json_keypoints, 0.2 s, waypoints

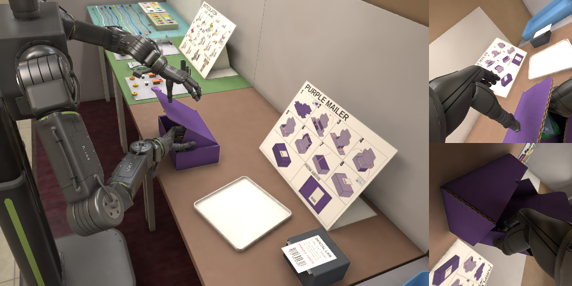R 459 -108 103, 97 -16 -16, 16 99 0, 0, tips 13 34 103, 17 44 104, 4 46 104, -11 45 103, -22 46 92. L 450 -37 229, 25 -17 -95, -73 62 -30, 81, tips 13 10 103, 18 -89 104, 3 -89 105, -11 -90 102, -24 -88 86. Base. Camera 122 -1001 807, 34 73 -59, 92 -38 6
{"right": {"points": [341.6, -88.5, 121.7, 456.9, -117.6, 102.5, 460.1, -97.8, 102.6], "thumb": [13.3, 33.5, 103.0], "index": [17.0, 44.0, 103.8], "middle": [4.0, 45.7, 104.3], "ring": [-10.8, 45.2, 102.6], "little": [-22.2, 46.2, 92.0]}, "left": {"points": [419.6, -16.6, 343.6, 413.5, -6.2, 214.0, 486.6, -68.1, 244.7], "thumb": [12.9, 10.3, 103.3], "index": [17.8, -89.2, 104.2], "middle": [3.2, -89.2, 105.3], "ring": [-10.5, -89.8, 101.9], "little": [-23.7, -88.1, 85.6]}, "base": [0.0, 0.0, 0.000]}

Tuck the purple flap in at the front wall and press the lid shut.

{"right": {"points": [342.5, -88.5, 121.0, 457.5, -117.6, 100.6, 460.8, -97.9, 100.6], "thumb": [20.5, 52.4, 94.0], "index": [16.3, 32.9, 98.0], "middle": [3.2, 44.3, 102.7], "ring": [-10.0, 41.0, 100.7], "little": [-35.0, 49.2, 92.4]}, "left": {"points": [410.8, -35.5, 329.6, 402.7, -29.1, 199.9, 477.7, -88.4, 231.3], "thumb": [12.8, 10.3, 103.6], "index": [18.2, -89.4, 104.5], "middle": [3.2, -89.4, 105.3], "ring": [-10.5, -90.0, 101.8], "little": [-23.5, -87.9, 85.6]}}
